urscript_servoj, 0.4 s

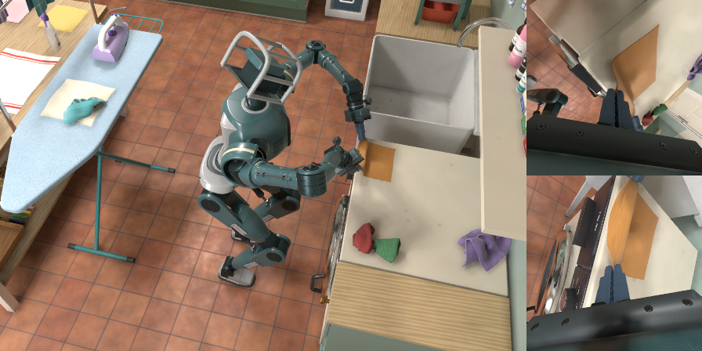R joints 124 24 -126 124 -118 33 -8, 435 8 896, 45 46 -76, 64 43 64, 2. L joints 65 70 -63 127 86 -58 102, 431 171 895, 37 -53 -76, 60 -49 63, 2. Torso joints 280. Base. Camera 371 -1301 2458, -14 60 -79, 97 24 0
servoj([2.1729, 0.4221, -2.1999, 2.1572, -2.0668, 0.5828, -0.1379]) # right
rq_move(251) # right
servoj([1.1402, 1.2151, -1.0931, 2.2135, 1.5016, -1.0082, 1.7726]) # left
rq_move(251) # left
set_torso([0.280])
set_base([0.000, 0.000, 0.0000])

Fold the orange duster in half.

servoj([2.1743, 0.4330, -2.1583, 1.9863, -1.5157, 0.5669, -0.6201]) # right
rq_move(255) # right
servoj([1.2260, 1.0952, -1.0775, 2.0266, 1.6741, -1.1958, 1.7365]) # left
rq_move(254) # left
set_torso([0.281])
